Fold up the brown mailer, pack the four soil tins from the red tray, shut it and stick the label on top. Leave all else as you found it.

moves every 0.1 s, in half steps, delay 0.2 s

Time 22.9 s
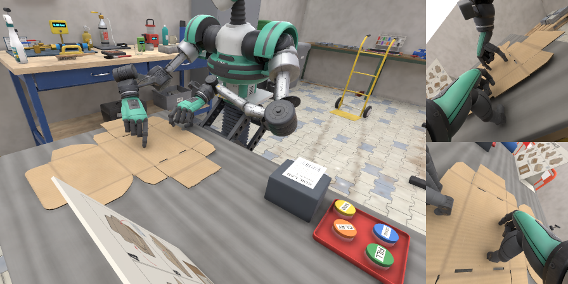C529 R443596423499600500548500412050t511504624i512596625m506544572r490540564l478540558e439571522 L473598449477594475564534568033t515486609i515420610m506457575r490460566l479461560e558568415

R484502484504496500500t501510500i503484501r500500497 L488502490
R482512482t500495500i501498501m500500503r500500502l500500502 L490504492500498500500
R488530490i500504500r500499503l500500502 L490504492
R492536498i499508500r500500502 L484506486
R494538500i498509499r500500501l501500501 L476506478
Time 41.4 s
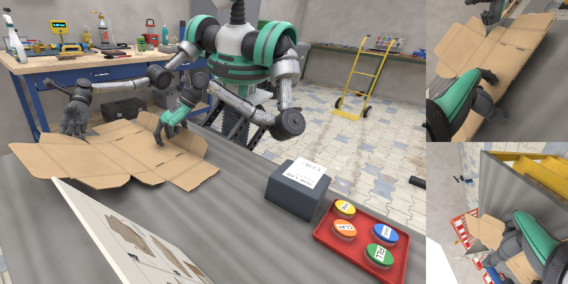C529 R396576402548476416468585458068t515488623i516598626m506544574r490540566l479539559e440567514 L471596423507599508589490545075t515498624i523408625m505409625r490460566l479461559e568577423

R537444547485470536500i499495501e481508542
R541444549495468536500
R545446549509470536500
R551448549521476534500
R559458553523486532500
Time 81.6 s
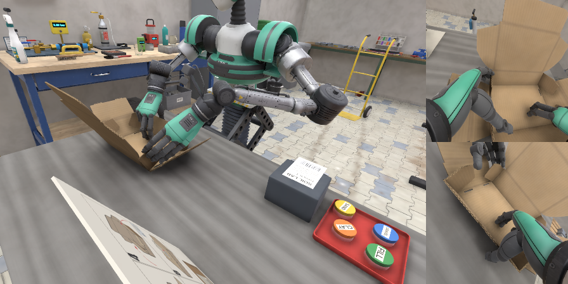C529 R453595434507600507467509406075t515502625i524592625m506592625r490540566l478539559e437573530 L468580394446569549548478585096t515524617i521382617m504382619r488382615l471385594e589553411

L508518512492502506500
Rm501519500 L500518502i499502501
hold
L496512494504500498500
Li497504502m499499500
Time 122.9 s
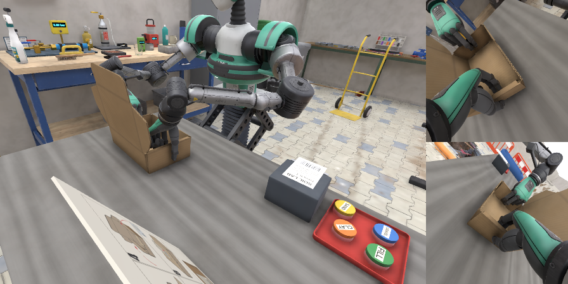C529 R432590432499598481573488433004t514542623i524562624m506561624r490543556l478542551e432568532 L473595394516598486568479430018t515471624i523439624m506438624r490460564l479460558e559547404

L502506502502498500500t505464483i499508497m500508497r500499497l500500498
Li500505498m500504499l500500498
Li500503499r500500497l501499498
L498504502502498502500r500500497l501499498
L498502502500498498500r500500497l500499498
L498502502496498496500i499504498r500500497l500500498
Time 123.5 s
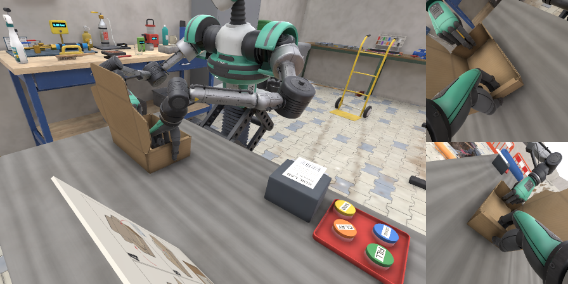C529 R432590432499598481573488433004t514542623i524562624m506561624r490543556l478542551e432568532 L474595394517598485568478430004t514466622i522447621m506447621r490456562l479460554e559546404

L498504504492498492500i499505498r500500498l500500498
L496508504488500490500m500505498r500500498l500499498
L496510506488500488500m500506498r500500498
L496510506490500490500r500500498
R502512500 L496510504494500492500r500501498
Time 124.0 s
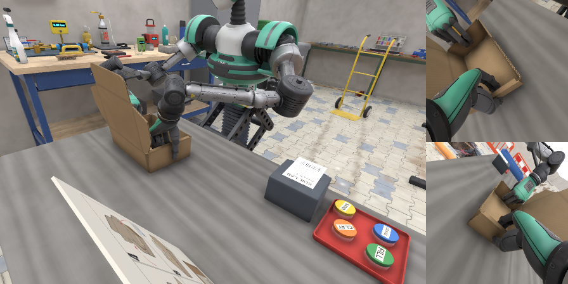C529 R432590432499598481573488433004t514542623i524562624m506561624r490543556l478542551e432568532 L474595394522595479566470432005t515465622i522445622m506445621r490455560l479459551e557545404

L498510504498500496500
hold
Rt503516494 Lr500501498
hold
hold
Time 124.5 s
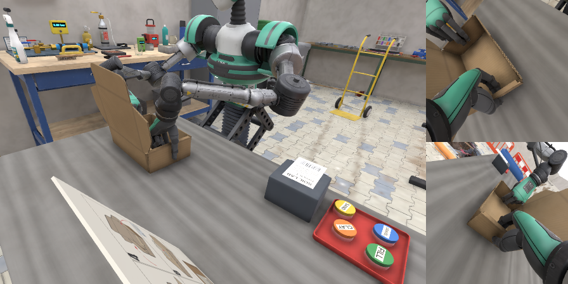C529 R432590432499598481573488433004t514542623i524562624m506561624r490543556l478542551e432568532 L474595394526593475565464433005t515465622i522445622m506444622r490456557l478458551e556545404

Lt502481493i499504499m500504499
Lt500498500i500501500m500501500r500500501
Lt500501500i500499500m500499500
Lt500501499i500498500m500498500
Li500497500m500496500
Lt500500499i500497500m500496500
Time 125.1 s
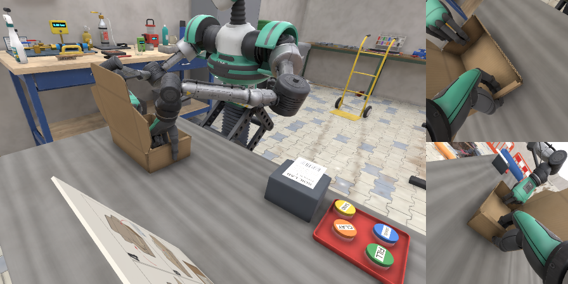C529 R432590432499598481573488433004t514542623i524562624m506561624r490543556l478542551e432568532 L474595394526593475565464433008t515468623i522445622m506445622r490457557l478458550e555545404

Lt501504501i501494502m500494502r500501502l500501501
Lt501505502i501493503m500494503r500503504l500502505
L498494498502500500500t501505502i501493502m500494503r500501503l500501504e502490498
L500480498504500504500r500500502l501501506
L500468498508498508500t500501501i501496501m500497501r500500502
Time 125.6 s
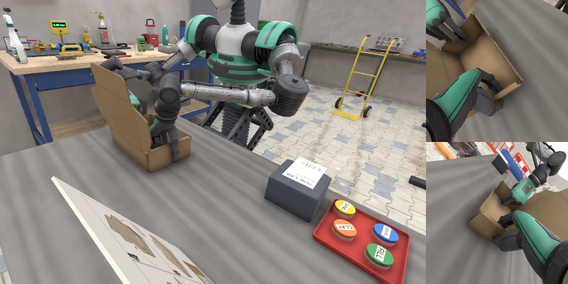C529 R432590432499598481573488433004t515542623i524562624m506561624r490543556l478542551e432568532 L474596394527593475565463433021t515473623i523438624m506437623r490458559l478460552e555545404

L500464498508500508500t500499500l501501504
L502472496512500512500t500498500r500500502l500500502
L504484494516500520500r500500502
L508496494517500526500r500500502
L508500494519500528500r500500502
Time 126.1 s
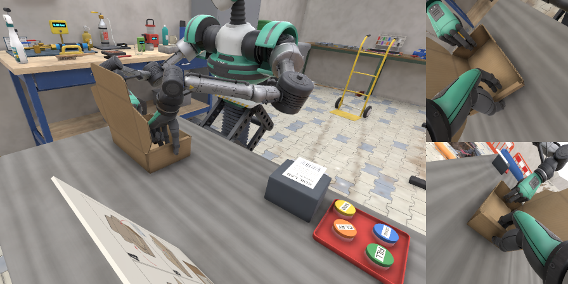C529 R432590432499598481573488433004t515542623i524562624m506561624r490543556l478542551e432568532 L473589394521596481567472431028t515475625i524432626m506432625r490459563l479461559e558543403

L506500494515500524500
Lr500501501
Lr500501501
L498502500
hold
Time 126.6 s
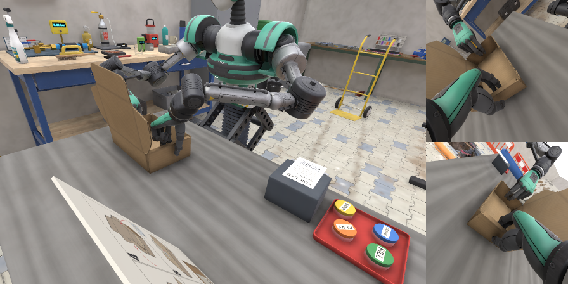C529 R432590432499598481573488433004t515542623i524562624m506561624r490543556l478542551e432568532 L474588394501600494571495429027t515474625i524432626m506432625r490459565l478461559e567546404

L500502498502500504500t500494500i500506500m500505500
L502504498506500514500
L504508498508500522500t500494500i500506500m500505500
L506508496509500526500t500495500i500506500m500505500
L504508496508500522500t499495500i500506500m500505500
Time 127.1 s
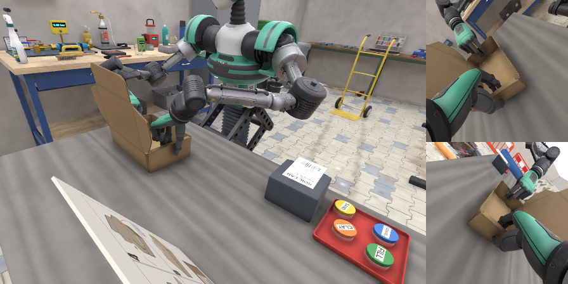C529 R432590432499598481573488433004t515542623i524562624m506561624r490543556l478542551e432568532 L474589394497600496571499429019t515470625i524437626m506436625r490460566l479461559e568547404

Lt499495500i499507500m500505500
Li499507500m500505500
Lt500500499i500502499m500506500
Lt500495498i499505498m500501499
Lt501489497i499506498m500502498r500500499l500500499
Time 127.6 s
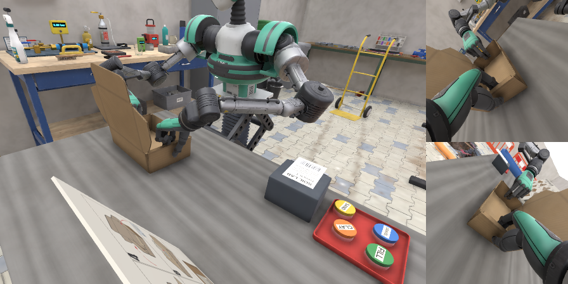C529 R433590432499598481573488433004t515542623i524562624m506561624r490543556l478542551e432568532 L475590393483598500570513430007t515466625i524444627m506443626r490460566l479461559e574549406

Lt501484496i498508498m500504498r500500497l501500497
L500500500t501483495i498509497m499506497
Lr500500497l501499497
L500506500t502480493i497511495m499508496r500500497
L500518500t502479492i497511495r500500497l500500498
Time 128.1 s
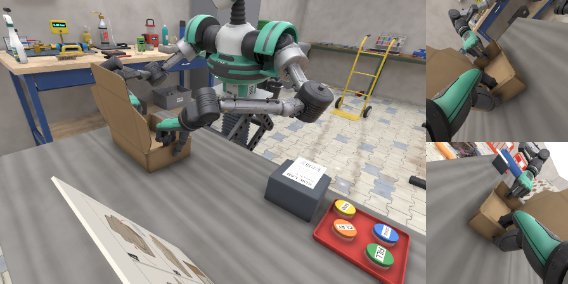C529 R433590432499598481573488433004t515542623i524562624m506561624r490543556l478542551e432568532 L475590393483599500570512430005t515464625i524445626m506444625r490460563l479461557e574549406

L500530500r500500497l500500498
L500540500l500500498
L498544500i498512496r500499497l500499498
Rt503517493i499495499 L498538500
hold
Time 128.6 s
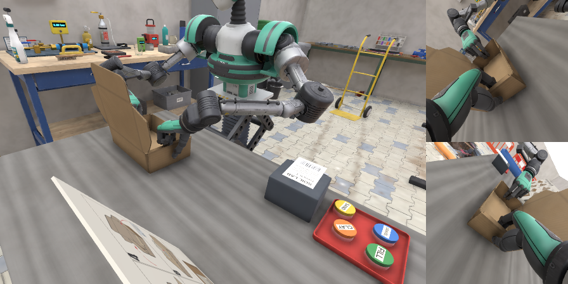C529 R433590432499598481573488433004t514542623i524562624m506561624r490543556l478542551e432568532 L475592394481598500570513430004t514464624i524445626m506445625r490460559l479460553e574550406

Lr499499498l500499498
hold
Lt502488497i498506498m500504499r500500499l500500499
Lt500499500i500501500m500501500r501501501l500501501
Lt500501500i500499500m500499500
Li500498500m500498500
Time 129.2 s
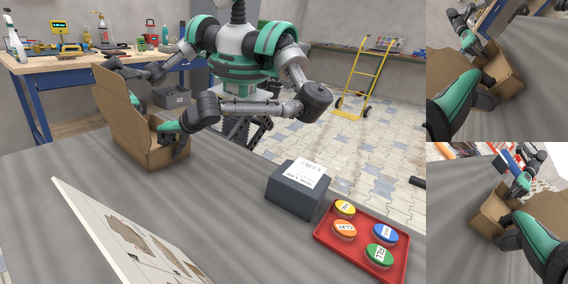C529 R433590432499598481573488433004t514543623i523562624m506562624r490543556l478542551e432568532 L474592394481598499570512429004t514465625i524446626m506445624r490457556l478458551e574550406

Lt500500499i500497500m500497500
Lt500501499i500497500m500496500
Lt501505499i500489499m500492500l501501503
Lt501508499i500489499m500491500r499502508
Lt501506500m500494501
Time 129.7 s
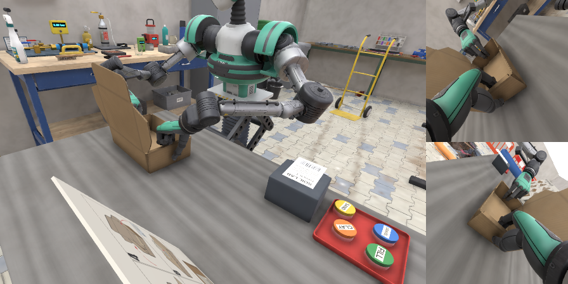C529 R433590432499598481573488433004t514543623i523562625m506562624r490543556l478542551e432568532 L474592394481598499569513429011t514469625i524443626m506442624r491457555l478459552e574551406

Lt501501500m500497501r499502513l501502503
L502528498t500498500i499500500r500501513
Lr500500513l501501502
Lr500498512l501500502
L498534500r499497512
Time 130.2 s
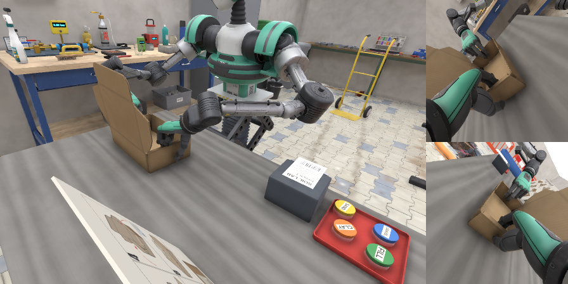C529 R433590432499598481573488433004t514543623i523562624m506562624r490543556l478542551e432568532 L475592394480598499570513430026t515475624i524433625m506434625r490461560l479462557e575551406

L498532502r499497512l500499501
L496520502l500499501
L496508502r500497511
L496496502r500496510e490490494
L496492502r500497508
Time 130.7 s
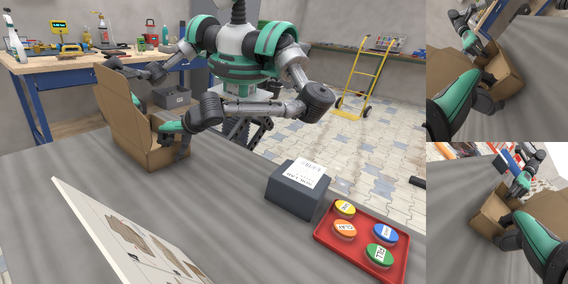C529 R433590432499598481573488433004t514542623i523562624m506562624r490543556l478542551e432568532 L475592393480598499570514430025t515474624i523433625m506434625r490461566l479461559e575550406

L496494500r500498504
Lr500499501
Lr500501497
Lr500503495
Rt502509497i500497499m500496499 L500502500t500505500i500494500m500494500r500502493
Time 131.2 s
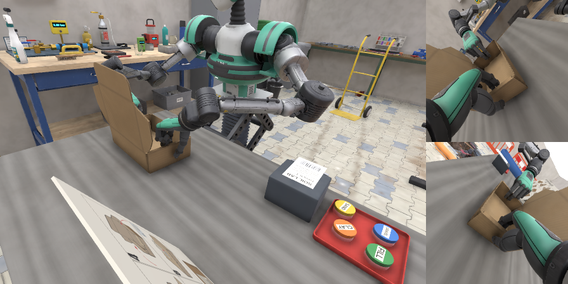C529 R433590432499598481573488433004t515543623i523562624m506562624r490543556l478542551e431569532 L474590394483598500570513429025t515474624i523433625m506434625r490458575l479461559e574549405

Rt500501500i500499500m500499500 Lt500511500i500488500m500488500r500502496
Rt500499500i500501500m500501500 Lt500516500i500484500m500484500r500500498
Rt500499500i500502500m500502500 Lm500488500r500500498
Rt500499500i500503500m500503500
Rt500498500i500503500m500503500 Lr500499499
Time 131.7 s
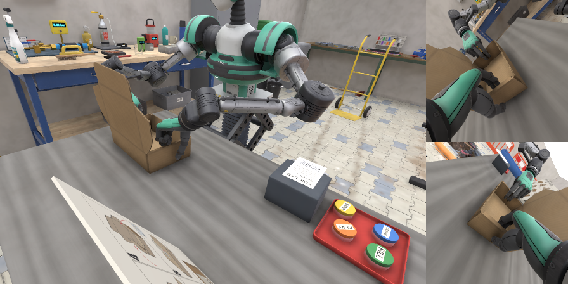C529 R433590432499598481573488433007t514541624i523563625m506562625r490543556l478542551e431569532 L475590394483599500570512429047t515484624i523422625m506422626r490461568l479461559e574549405

Rt500487500i500508500m500508500r500499502l500499501
Rt501484500i500509500m500508500r500498508l501498506
Rt501488500i500508500m500508500l500499504
Rt500496500i500505500r500499507l500499503
R500498500508502500500r499500507l500500502 L498484498
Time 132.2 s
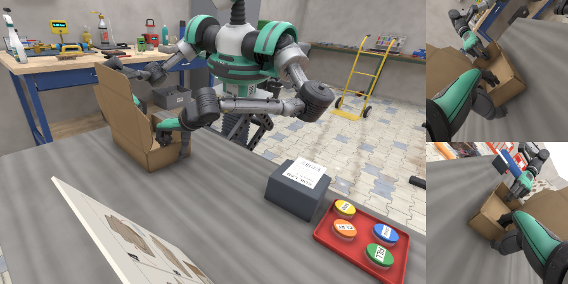C529 R433590432499598481573487433028t515529624i524573625m506572625r490541558l478540553e432569532 L475590394483599500570512429060t515491624i523416625m506416625r490460566l479461559e574549405

R506468498520504498500i500501501r499500507 L498452498
R506440502524508497500i500499501m500499501r499501508 L508428490500496500500
R500428518518514492500i500497500m500498500r500500501l500500502 L526430477500490498500
R489442540504524488500t500499500i500496500m500501500r501500498l501499503 L553450459498480494500
R477464562488532482500i500494500m500501500 L581470442496470492500
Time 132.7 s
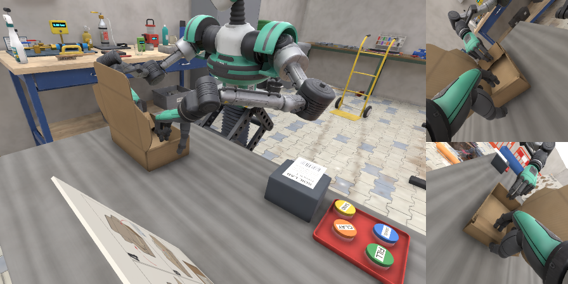C529 R433584432500600491571493430038t515524624i524578626m506576625r489540569l478540557e430565528 L475582393483599500571512430060t515491624i523416625m506416625r490460566l479461559e574546405

R468480573476536480500i500495500r500500498 L601486432496464490500
R464486579472538479500t500501500i500499500m500499500 L609492430496462490500e588458520
R473490565476532484500t501510498i500496499m500494499r500500498l500500498 L611496430496462492500e583454526
R485496536t500501500i500498500m500496500r500500499l500501500 L613498430496462492500e577454530
R496500508496504498500i500498500m500495500l500500501 L613500430498464494500
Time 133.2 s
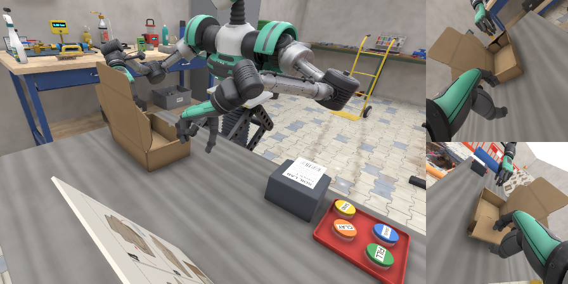C529 R428574447511597479547476415035t515524624i524571626m506576625r490540567l479539560e429570548 L496574378491599494587505451060t515491624i523416625m506416625r490460566l479461559e591538407

Rt500499501m500499500l500500501 L612502428500466494500
R500500498t501509498i500495499m500496499r500500499l500500498 L610498428500470496500
Rt501500500i500499500m500499500r500500501l501500500 L610498428500470496500
Rt500496500i500501500m500499500r500500501 L612498428500472496500
Rm500500501l500500501 L612500426502474498500
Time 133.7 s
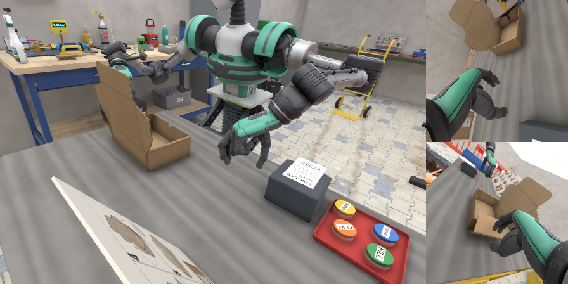C529 R426574451513595472540469414025t515529624i524568625m506570625r490540565l478539559e431572555 L525574359498600491598500480060t515491624i523416625m506416625r490460566l479461559e608527415

Rt499497501 L610504424502474498500
L610508424504474498500
L611516432506474500500
L613530442508474500500
L603548462508474500500
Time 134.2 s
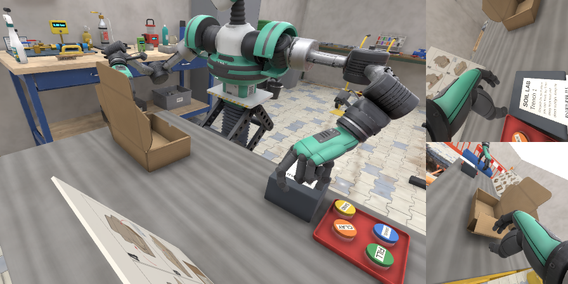C529 R426574451513595472540469414029t515525624i524569625m506569625r490540566l478539560e431572555 L554574340502600493600498504060t515491624i523416625m506416625r490460566l479461559e611524417

L580564494510478500500
L554558511508484500500
L526532513504492500500
hold
hold
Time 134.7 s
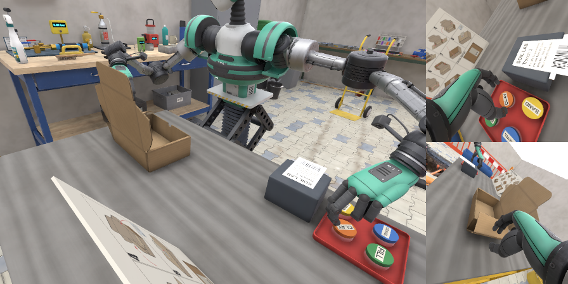C529 R426574451513595472540469414029t515525625i524569625m506569626r490540566l478539560e431572555 L577586333501600501597499524060t515491624i523416625m506416625r490460566l479461559e611526417

L498500500
hold
hold
hold
L498498502
hold
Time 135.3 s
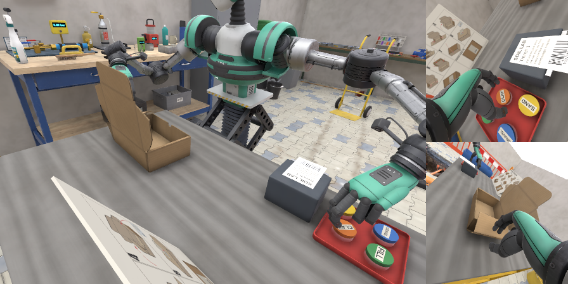C529 R426574451513595472540469414029t515525625i524569625m506569626r490540566l478539560e431572555 L578588334501600501597499525060t515491624i523416625m506416625r490460566l479461559e611526417

hold
hold
R500504498494498496500t500495500i500505500m500504500 L498460500t500494500i500505500m500505500
R498510494488496492500t500493500i500506500m500506500 L488422506502504502500t500488500i500511500m500511500
R496512494484494490500i500505500 L452420523502514504500t500487500i500512500m500512500
R496512494484494492500 L413448544502526508500t500489500i500511500m500511500
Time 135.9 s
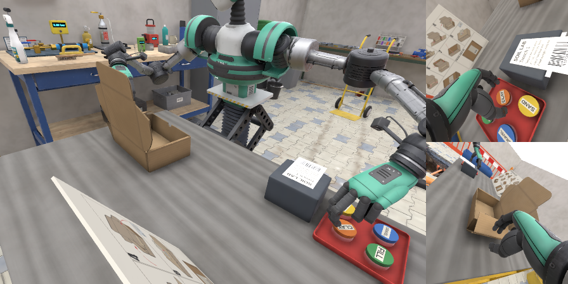C529 R426574451514595471540468414031t515524625i524570625m506570626r490540566l478539560e431572555 L577585334501600502597498525057t515490624i523417625m506417625r490460566l479461559e612525418

R496512494486494492500 L389472558502532508500t501497500i500502500m500502499r500500499
R496514494486496490500 L381484566502536508500t502485496i499507498m500508497r500500497l500499498
R496512492484496490500 L376494571502536508500t500499500i500502500m500502500r500501500l500500501
R498512494484494492500 L376498573502536508500t500495499i500504500m500503500r500501500l500500501
R496512496484494492500 L376502575500534506500t501484495i499509498m500508497r500499498l500500499
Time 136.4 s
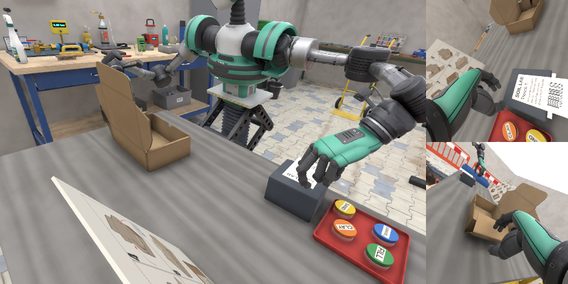C529 R425577449523589460541454421041t515518625i524575625m506575626r490540566l478539560e435577555 L556572345496600503600503503027t515473623i523431625m506431624r490460565l479461559e612523418

R496512496484496492500 L376502573498534504500t500500501i501500500m500501500r500499500l501500500
R496512496486496490500 L378502573498536502500t499508503i501496501m500497502r500500501l500500501e459534473
R496510496486496490500 L378502575498536502500
R498510494484494492500 L376502573498536500500m500497501r500500501
R498514494484494492500 L376506575498536498500t500502500
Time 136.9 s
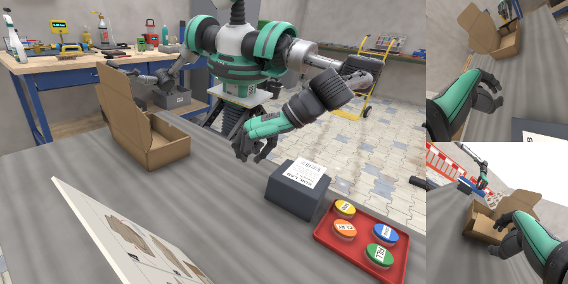C529 R425580447532580449540440431042t515518625i524575625m506575626r490540566l478539560e439580553 L524572364494600504596507472018t515468623i524435625m506435624r490460565l479461559e606530413

R498512494484496490500 L374504573498536498500
R498510496484496490500 L376508571496534496500e397532472
R500510496486494492500 L381514570496534496500e390524478
R500508494486494492500 L389522566496532496500e392520486
R500508492484496492500 L419536550498524502500
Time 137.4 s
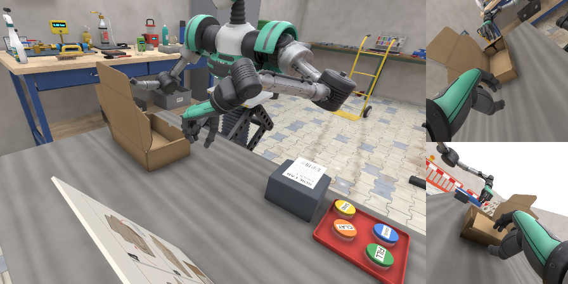C529 R425582445541569440537428442042t515518625i524575625m506575626r490540566l478539560e443583550 L492574384497600503582504443027t515474624i524433625m506432625r490460566l478461560e583540405

R500510494484496492500 L451548531498514512500
R502510494486494492500 L484562514497506524500
R502508494486494492500 L502566506497500530500
L508544500498498520500
L504516498
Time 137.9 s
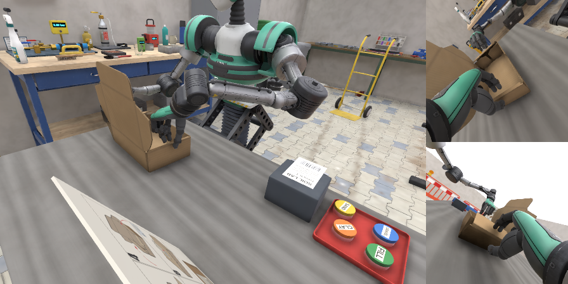C529 R425585443549557434534418454042t515518625i524575625m506575626r490540566l478539560e446585545 L473584395492600501569507428027t515474624i524433625m506432625r490460566l478461560e569547404

R500500500500500498500 L500500500500500502500
hold
hold
hold
hold
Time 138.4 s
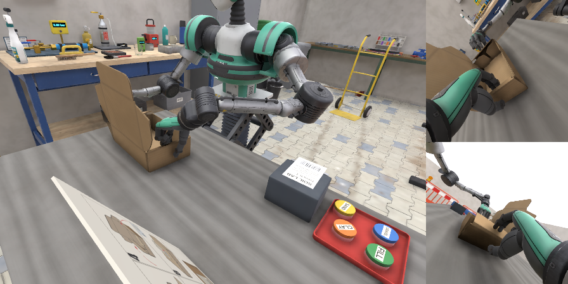C529 R425585443551553433532415457042t515518625i524575625m506575626r490540566l478539560e446585543 L474590395483598500569512429027t515474624i524433625m506432625r490460566l478461560e574550406

hold
R500498500
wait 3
Lt500494500i500504500m500505500
hold
Lt500495500i500505500m500505500
Lt500495500i500505500m500505500
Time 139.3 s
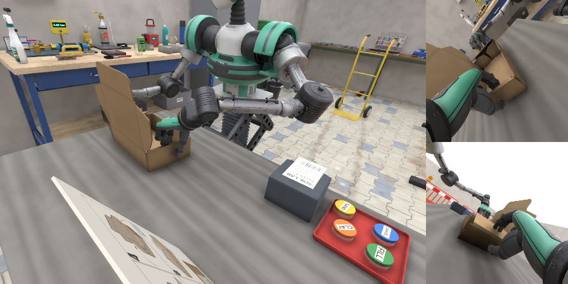C529 R425585443551553433532415457042t515518625i524575625m506575626r490540566l478539560e446585543 L474590395483598500569512429025t515473625i524433625m506433625r490460566l478461560e574550406

Lt500495500i500505500m500505500
Lt500495500i500505500m500505500
Lt500495500i500505500m500505500
Lt500500499i500505500m500501500
Lt501494498i499502499m500503498l501500499
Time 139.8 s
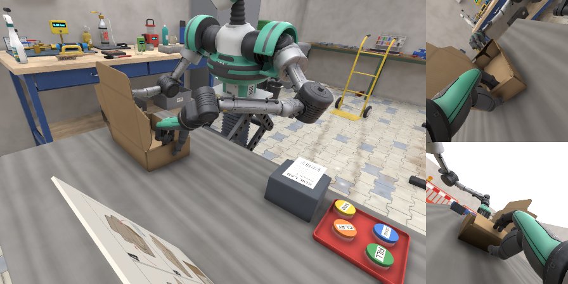C529 R425585443551553433532415457042t515518625i524575625m506575626r490540566l478539560e446585543 L474590395483598500569512429009t515465625i524441625m506441626r490460566l478461560e574550406

L502500500t502485495i498505498m500506497r500500497l501500498
Lt502477491i498508496m499509495l501500497
Li498509496m499510495r500500497
Lt502479492i498510496r500500497l501500497
Lr500500497
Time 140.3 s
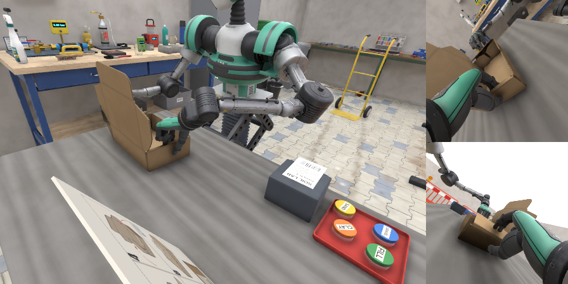C529 R425585443551553433532415457042t515518625i524575625m506575626r490540566l478539560e446585543 L474590395483599500569512429005t515463624i523443625m506443625r490460564l479461558e574550406

L500502500r500500497l500500498
L500506500r500500497l500500498
L500510502
L500512502r500499498l500499498
R500500500 L500514502
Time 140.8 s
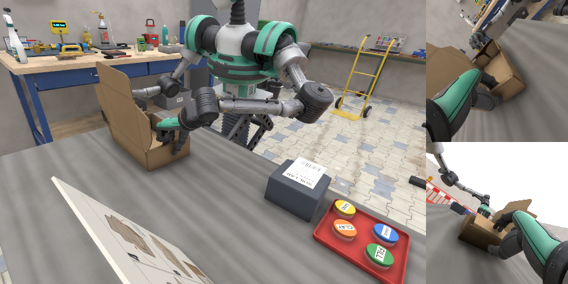C529 R425585443551553433532415457042t515518625i524575625m506575626r490540566l478539560e446585543 L474590395483598500569513429004t515462624i523443625m506443625r490460560l479461554e574550406

L500514500
Lr499499499l500499499
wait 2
R510488484500500502500 Lr500499499l500499499
R523476470504500504500
R531474463512498510500e488490492
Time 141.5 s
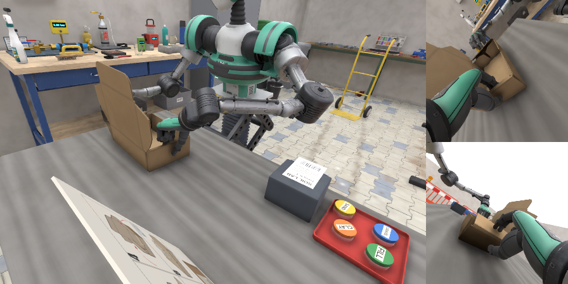C529 R425585443551553433532415457042t515518625i524575625m506575626r490540566l478539560e446585543 L474590395482598500569513429004t514462624i523443625m506443625r490459557l478459552e574550406

R531480463522498516500e478482494
R531482463528496521500e470476489
R531484467530496523500t501501500e468472483
R518490478520498516500
hold
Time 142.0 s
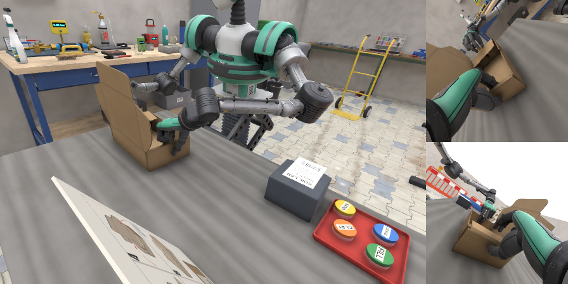C529 R433580434545569444543428446043t515517625i524575625m506575626r490540566l478539560e443582540 L474590395482598500569513429004t514462624i523443625m506443625r490458556l478458551e574550406

R500500498t501503499
hold
Rt501503499
Rt501503500
R498500498
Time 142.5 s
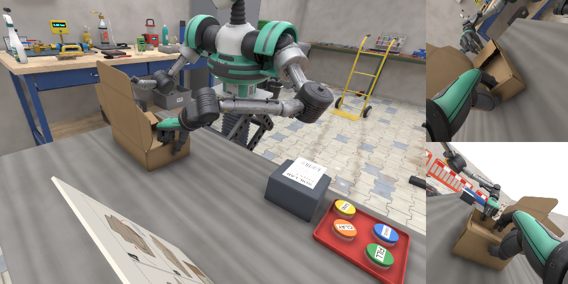C529 R435579432542575448547434442042t515518624i524575625m506575626r490540566l478539560e440579539 L474590395482598500569513429004t514462624i523444625m506443625r490458556l478458551e574550406

R498500496
Rt500503500
Rt500503500
hold
hold
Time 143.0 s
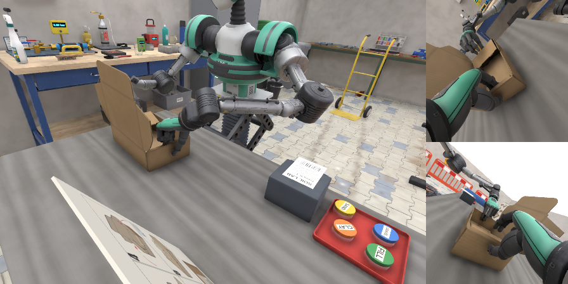C529 R435579432542575448547433442041t516518624i524575625m506575626r490540566l478539560e440579539 L474590395482598500569513429004t514462624i523444625m506443625r490458556l478458551e574550406

R498502500t499501500i500496500m500495500
R498504500502498500500t499500500
R498504502504498502500i500496500m500494500
R496502502i500496500m500496500
R496502502502500502500t500506499i500499500m500498499r500500499
R498504500504498504500t501509499i500499500m500499499r500500498l501500498
R502510496516496514500t501510499i500498500m500498499r500500497l501500497
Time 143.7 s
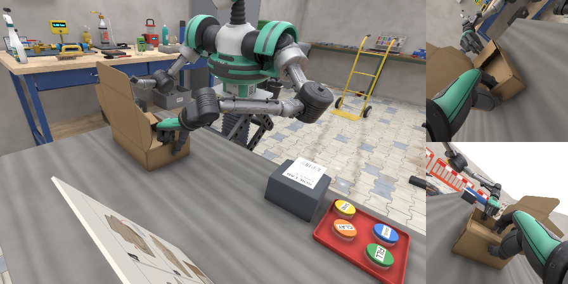C529 R434580433541576450548435441036t515518625i524569625m506568626r490540566l478539560e439579539 L474590395482598500569513429004t514462624i523443625m506443625r490458556l478458551e574550406

R506514492529494525500m500497499
R508512490535492529500t500506499i500497499r500501498l500501498
R508512490535492531500t500504499i500497499m500497500
R506516490535492533500
R508518490535494533500r500500499
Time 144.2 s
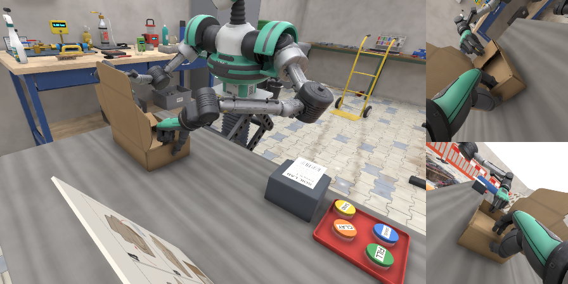C529 R435582432529590468560457433024t515527623i524566625m506565624r490541563l479540556e435574536 L474590395482598500569513429004t514462624i523443625m506443625r490458556l478458551e574550406

R508518490535496533500t501503500
R506518490535498533500t501505499i500499500m500498499
R506520490533500533500t501507499i500498500m500497499r500501499l500500499
R506526492531500533500t500508499i499497500r500501498l500500498
R506536494525500525500t500509499i499497500m500497500r500500497
